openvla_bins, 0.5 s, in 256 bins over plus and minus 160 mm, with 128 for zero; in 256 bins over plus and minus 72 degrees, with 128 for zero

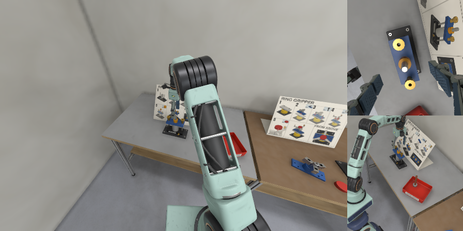R 14 -26 787, 1 75 67, 29 -64 71, 94. Base. Camera 717, 0 -75 -67

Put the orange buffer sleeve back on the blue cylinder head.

141 143 55 128 128 128 255 128 128 128
